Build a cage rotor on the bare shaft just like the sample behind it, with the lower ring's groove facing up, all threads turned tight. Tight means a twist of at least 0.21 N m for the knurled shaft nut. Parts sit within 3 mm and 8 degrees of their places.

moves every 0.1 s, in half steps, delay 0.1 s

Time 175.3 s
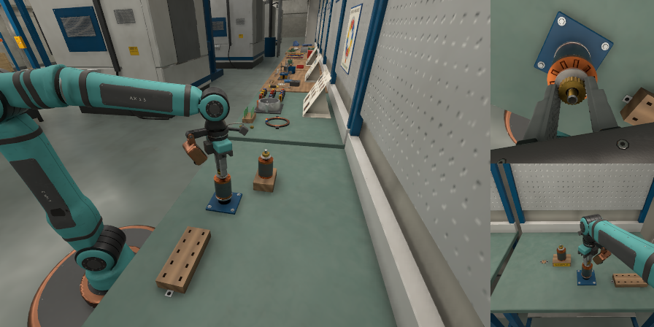C532 R476605405501600500544500410028

hold
hold
R496498498500490500510
R496498498500472500508
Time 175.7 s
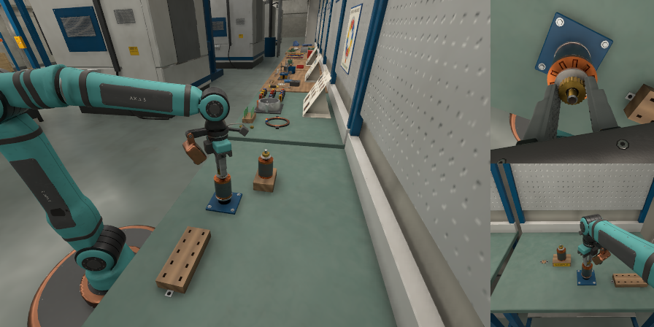C532 R476605405501600500542500409028

R496498498500434500500
R497496501500398500500
R497496501500370500500
R497496500500358500500
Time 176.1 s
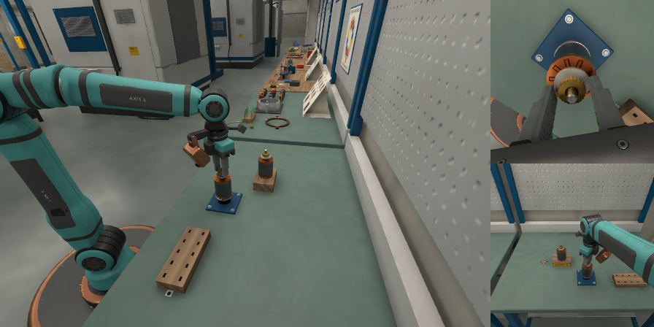C532 R476605405500600500571500429036

R497498500500354500500
R497498499500352500500
R498498501499352498500
R498498500500352498500
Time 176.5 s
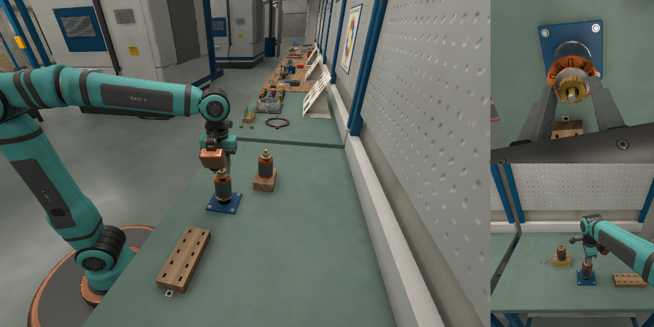C532 R476605405500600500600500500036

R498498500500352498500
R498498499500352500500
R498498499500352500500
R498498499500352500500
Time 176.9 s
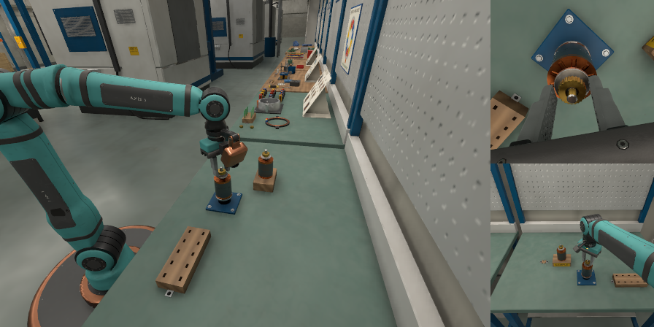C532 R476605405500600500570500572036

R497498500502352499500
R497496499501352497500
R498496499499352498500
R498496500500352498500
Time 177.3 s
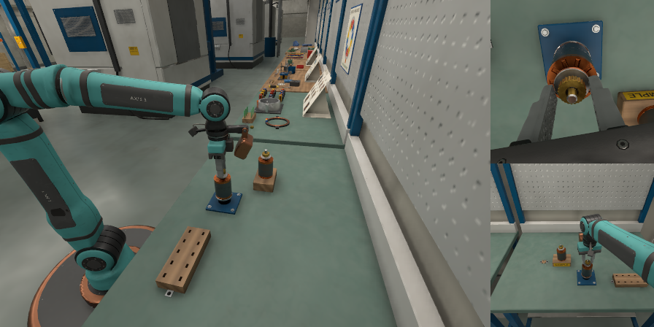C532 R476605405500600500497500600036

R498498500500352500500
R498498499500352500500
R498498499500354500500
R497498500500354500500
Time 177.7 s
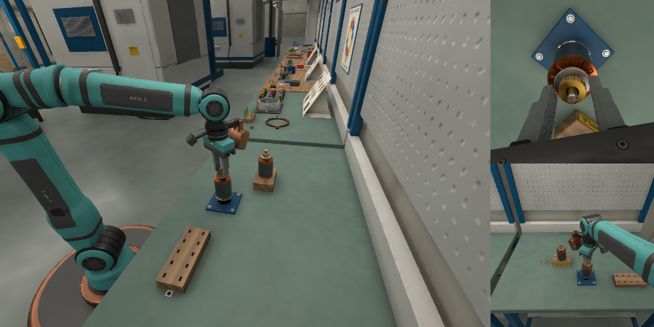C532 R476605405500600500427500568036

R497498500500352500500
R497498499500352500500
R498498499500352500500
R498498500500352500500
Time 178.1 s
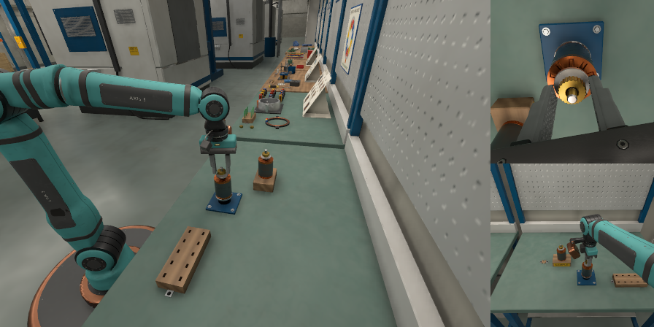C532 R476605405500600500400500495036

R498498500500352500500
R498498499500352500500
R498498499500352500500
R497498500500360500500
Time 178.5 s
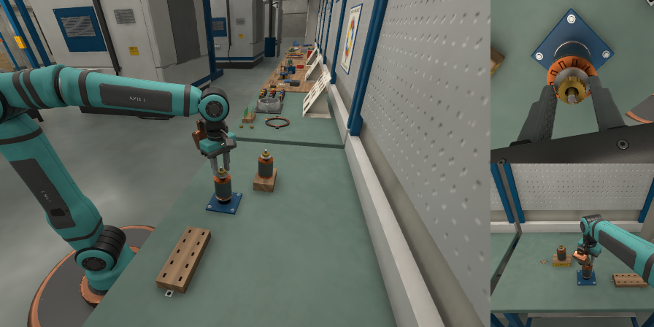C532 R476605405500600500434501425036

R498498501498396501500
hold
hold
R498496498500494500500
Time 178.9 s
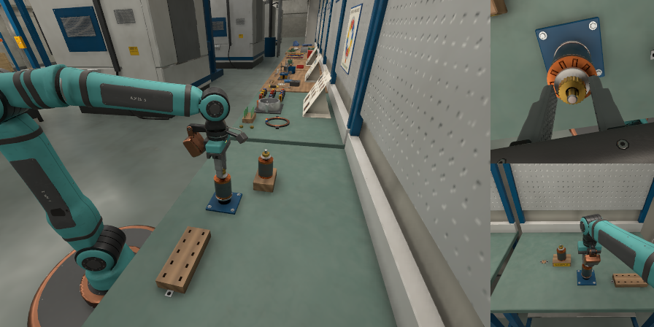C532 R476605405500600500482500402036

hold
hold
hold
R498498500500512500483
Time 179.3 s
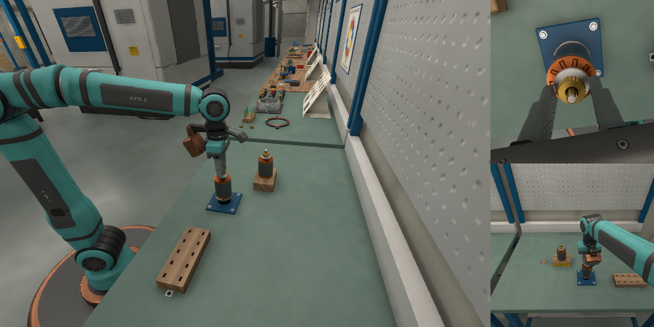C532 R476605405500600500483500401036

R498498500500528500500
R498498498500566500500
R498498498500602500500
R498498499500630500500
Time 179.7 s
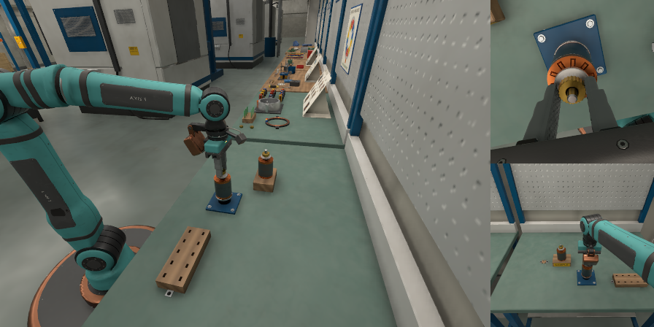C532 R476605405500600500465500406028

R497498499500642500500
R497498500500646500500
R497498500500648500500
R498498499500648500500
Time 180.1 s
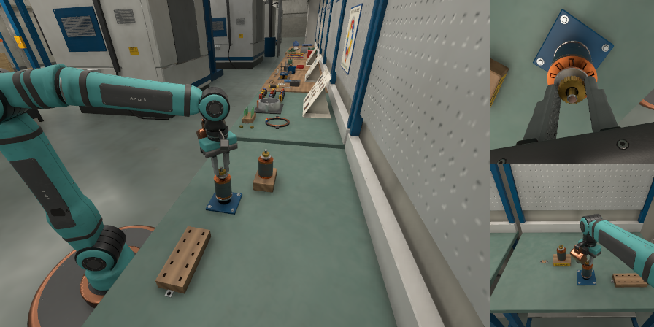C532 R476605405500600500411500455028

R498498499500648500500
R498498500500648500500
R498498500500648500500
R498498499500648500500
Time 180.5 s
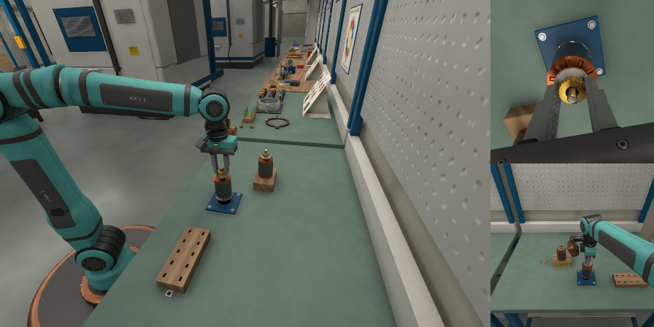C532 R476605405500600500406500533028

R497498499500648500500
R497498500500648500500
R499498499500648500500
R498498499500648500500
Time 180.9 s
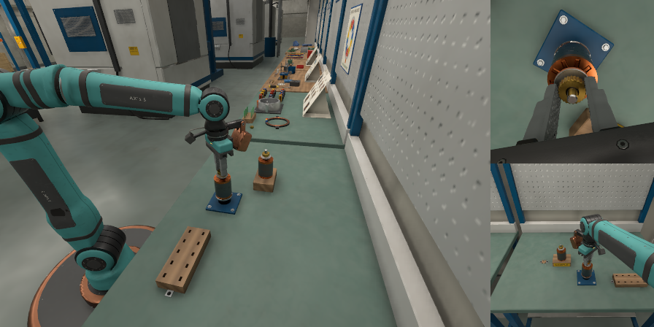C532 R476605405500600500458500591028

R498498499500648500500
R498498500500648500500
R498498500500648500500
R498498499500648500500
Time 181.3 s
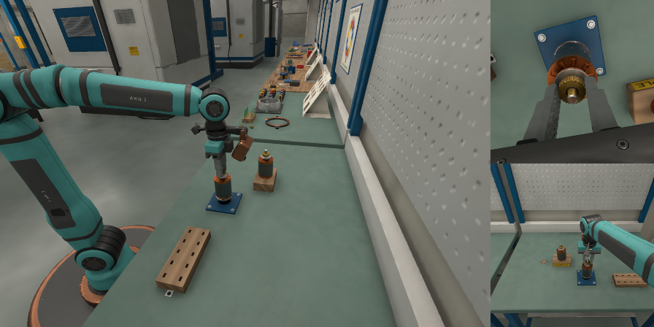C532 R476605405500600500535500594028

R497498499500648500500
R499498498500648500500
R498498499500648500500
R498498499500648500500
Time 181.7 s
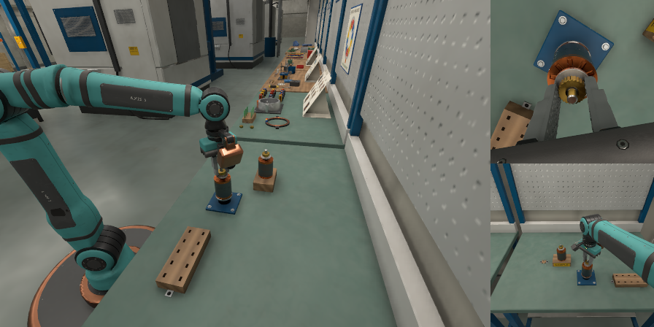C532 R476605405500600500592500540028

R498498499500648500500
R498498500500648500500
R498498498500648500500
R498498499500648500500
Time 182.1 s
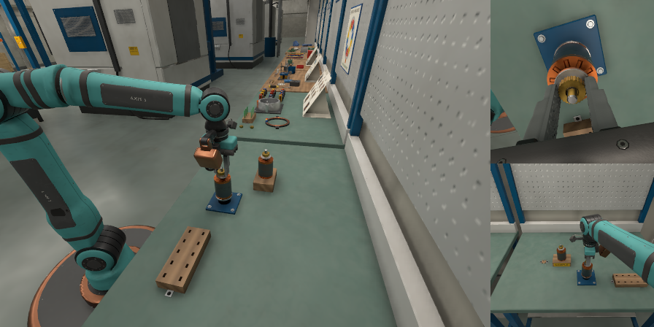C532 R476605405500600500593500463028

R497498499500640500500
R499498498500604500500
R498498499500560500500
hold
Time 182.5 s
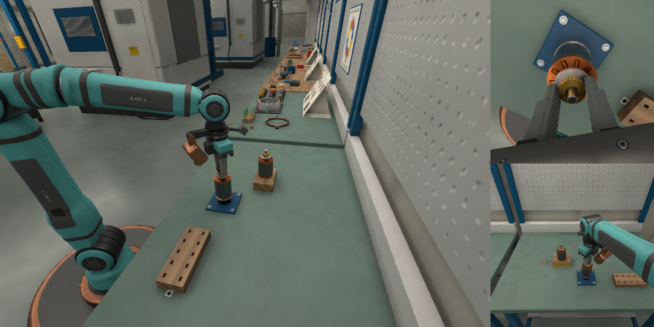C532 R476605405500600500547500412028

hold
R498498499500502500500
hold
hold
hold
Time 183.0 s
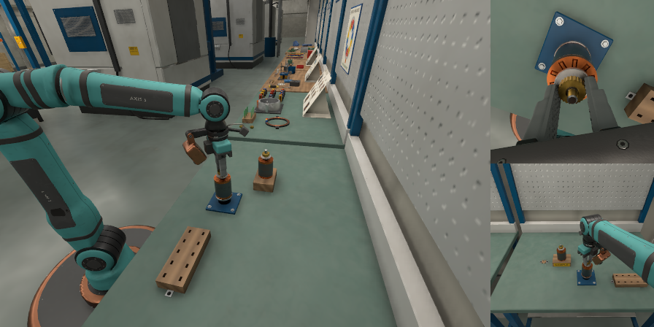C532 R476605405500600500541500409028

R498498499500488500510
R498498499500472500508
R498498499500434500500
R497498501500398500500
R497498501500370500500
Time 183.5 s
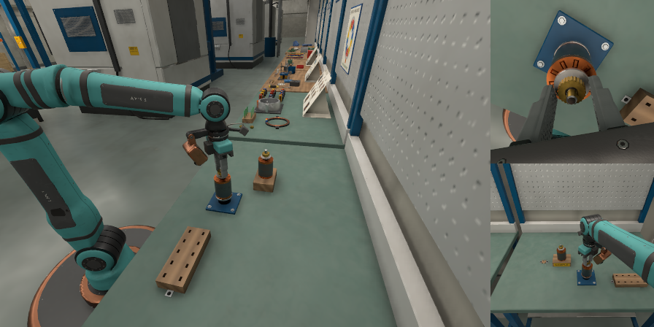C532 R476605405500600500552500415036

R497498500500358500500
R497498500500354500500
R497498499499352498500
R497498499499352498500
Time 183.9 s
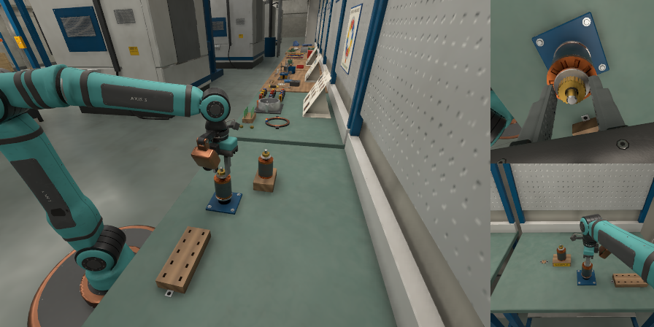C532 R476605405500600500595500470036

R498498498500352498500
R498498500500352500500
R498498499500352500500
R497498501500352500500
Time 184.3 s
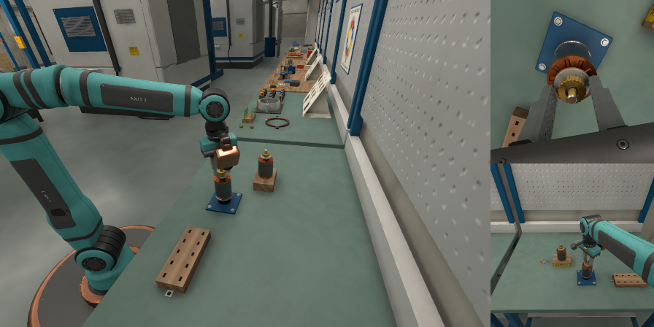C532 R476605405500600500588500547036

R497496500500352500500
R497496500502352499500
R497496499502352499500
R498498499502352499500
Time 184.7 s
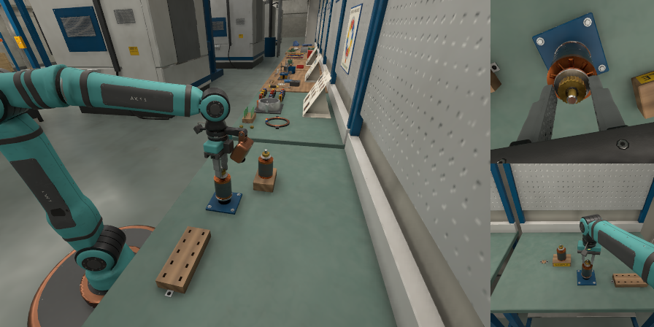C532 R476605405500600500527500596036

R498498498500352500500
R498498500500352500500
R498498499500352500500
R497498501500352500500
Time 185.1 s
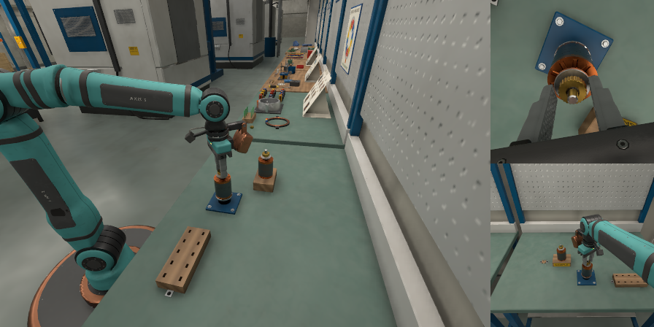C532 R476605405500600500450500587036

R497498500500352500500
R497498500500352500500
R497498499500352500500
R498498499500352500500
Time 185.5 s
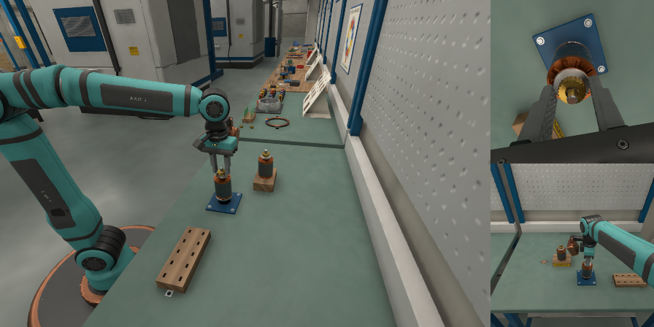C532 R476605405500600500403500525036

R498498500500352500500
R498498500500352500500
R498498499500352500500
R498498499500352500500
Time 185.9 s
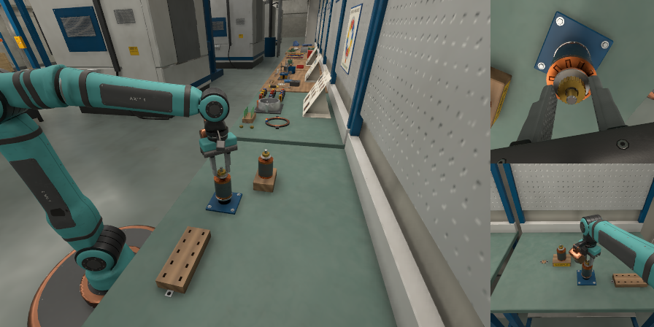C532 R476605405500600500415500448036

R499498499500360500500
R498498501500396500500
hold
hold
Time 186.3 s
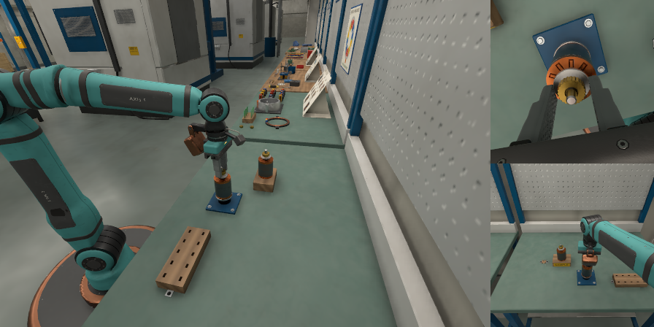C532 R476605405500600500473501404036

hold
hold
hold
R498496498500512500484
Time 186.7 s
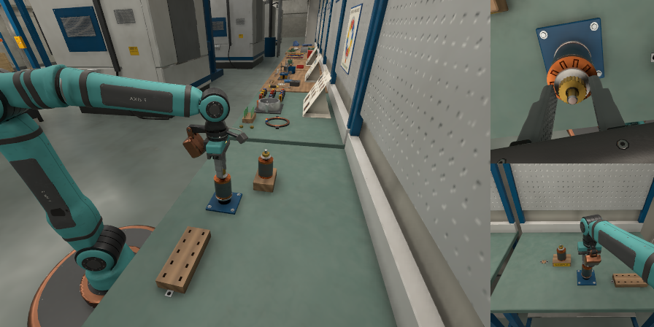C532 R476605405500600500483500401036

R498496498500528500500
R498498498500566500500
R498498498500602500500
R498498499500630500500
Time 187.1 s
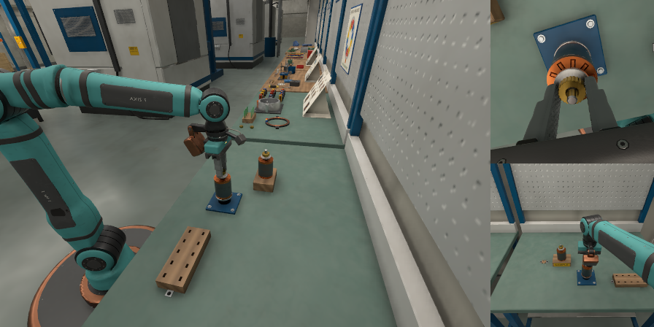C532 R476605405500600500465500406028

R497498499500642500500
R497498500500646500500
R499498499500648500500
R498498499500648500500
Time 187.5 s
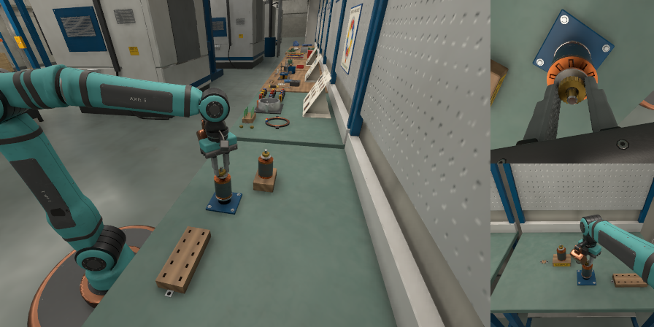C532 R476606405500600500411500455028

R498498499500648500500
R498498500500648500500
R498498500500648500500
R498498499500648500500
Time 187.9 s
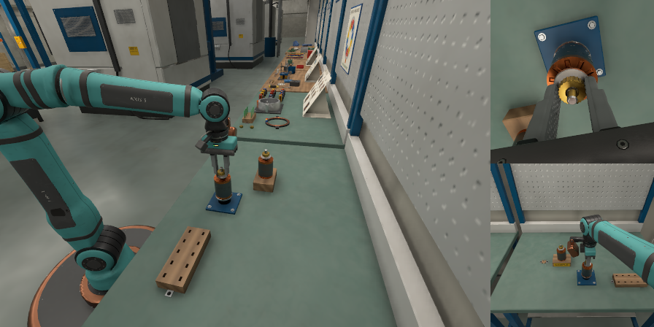C532 R476606405500600500406500533028

R497498499500648500500
R497498500500648500500
R499498499500648500500
R498498499500648500500
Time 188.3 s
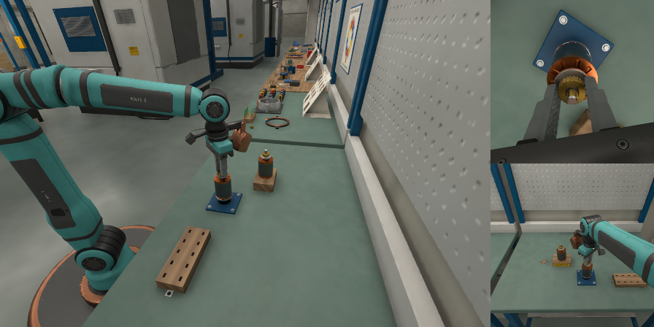C532 R476606405500600500458500591028

R498498499500642500500
R498498500500618500500
R498498500500590500500
R498498498500566500500
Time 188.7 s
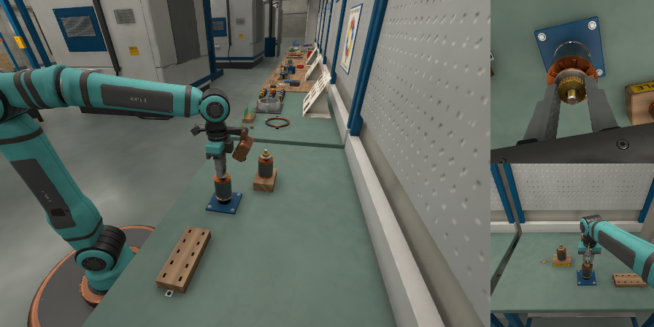C532 R476606405500600500528500596028

R497498499500554500500
R497498499500494500500
hold
hold
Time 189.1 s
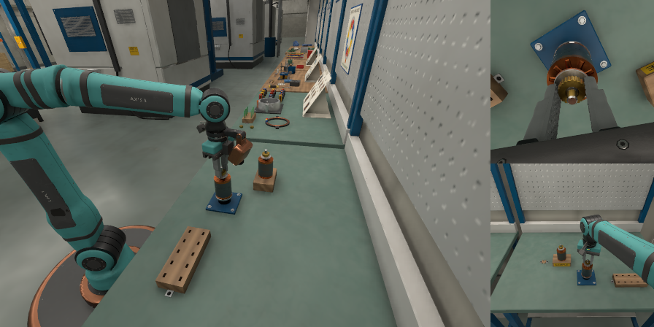C532 R476606405500600500547500588027

hold
hold
R497498499500516500500
R497498499500534500500
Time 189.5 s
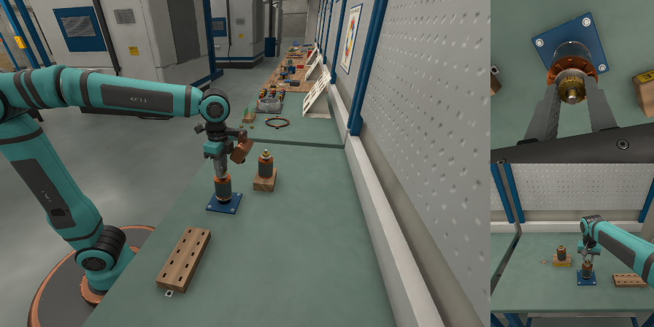C532 R476606405500600500539500592027

R497498499500548500500
R497498499500552500500
R497498499500550500500
R497498499500546500500
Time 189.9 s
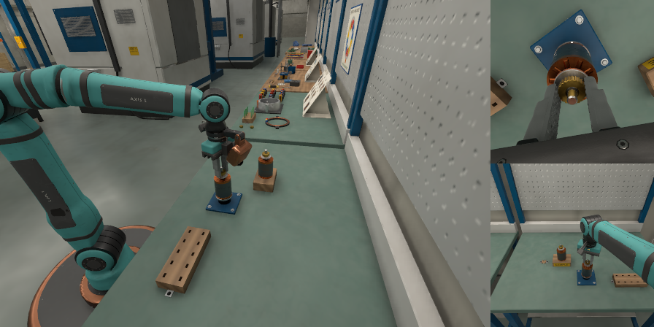C532 R476606405500600500559500581027

R497498500500534500500
hold
hold
hold
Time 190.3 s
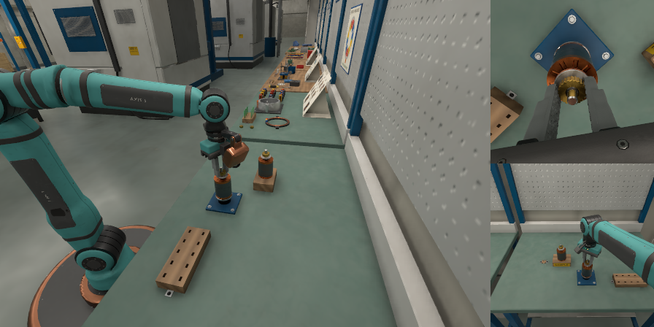C532 R476606405500600501572500569027

hold
R499498499500520500500
R499498499500536500500
R499498499500548500500
R498498499500548500500
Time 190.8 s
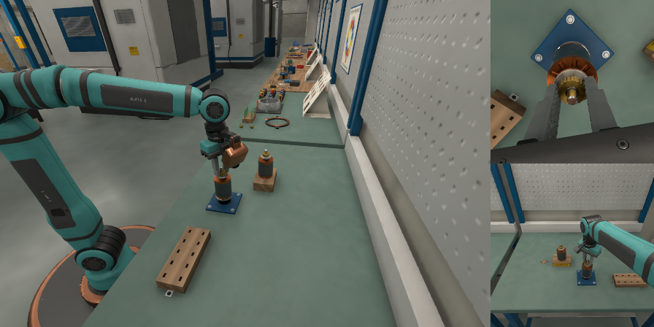C532 R476606405500600501577500564027

R497498500500546500500
R497498501500542500500
R497498501498532499500
hold
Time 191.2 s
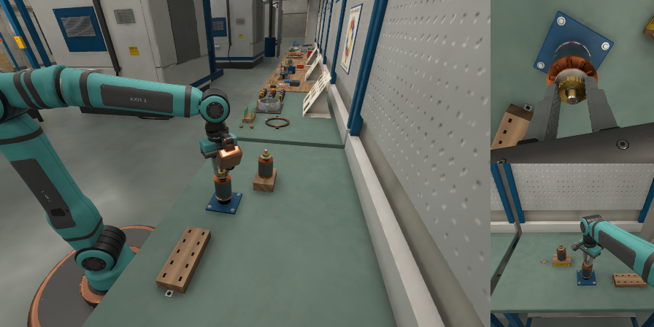C532 R476606405500600501590500544027

hold
R498498499500504500500
hold
hold
R498498499500520500500
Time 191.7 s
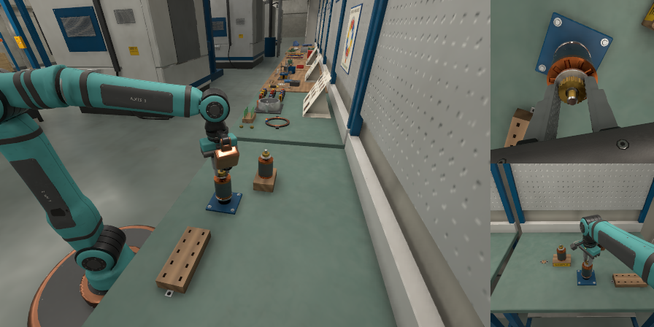C532 R476606405500600500593500537028

R498498499500536500500
R498498499500546500500
R498498499500544500500
R498498500500530500500
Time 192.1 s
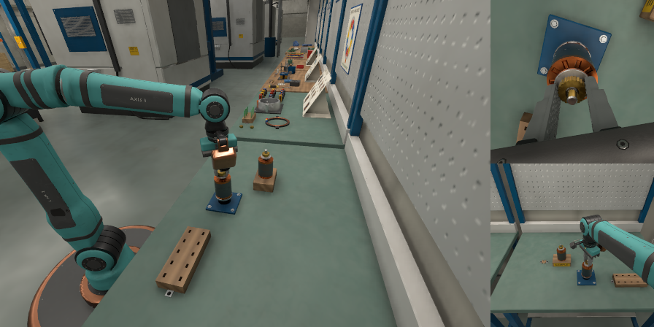C532 R476606405500600500597500524028

hold
hold
hold
hold
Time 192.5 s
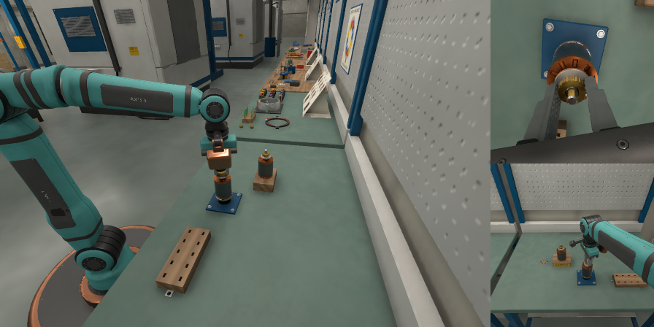C532 R476606405500600500599500511027

R498498500500518500500
R498498500500536500500
R498498500500550500500
R498498500500556500500
R498498500500560500500
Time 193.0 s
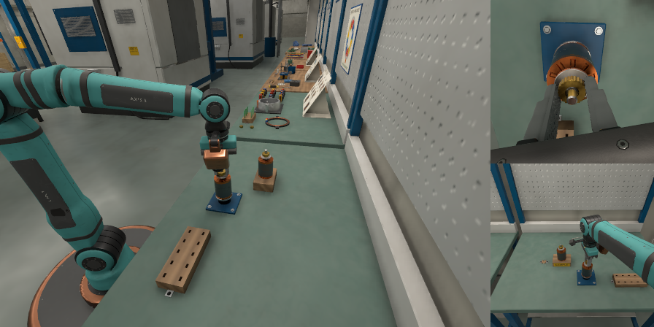C532 R476606405500600500600500498027

R498498500500562500500
R498498500500560500500
R498498500500560500500
R498498501500558500500
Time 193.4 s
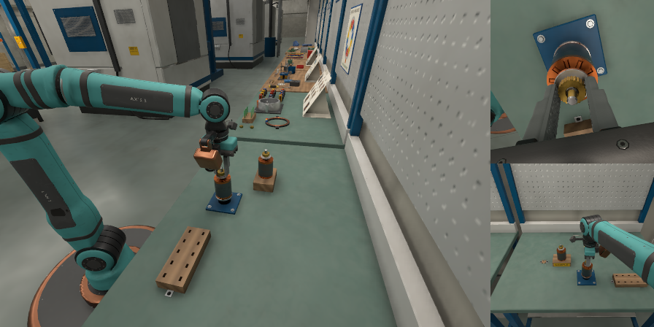C532 R476606405500600500594500467028

R498498501500556500500
R497498499500540500500
hold
hold
